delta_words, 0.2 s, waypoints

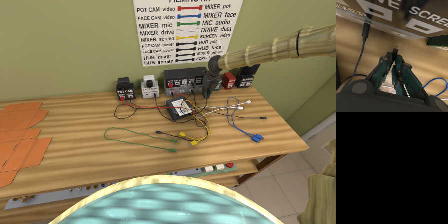R 252 592 685, -1 99 11, 99 -1 16, 12. Base. Head 3 48. Camera 637, 0 75 67, 100 0 0

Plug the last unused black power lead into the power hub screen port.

R left 7 up 1 away 11 tipaway 0 close 6 B500500500
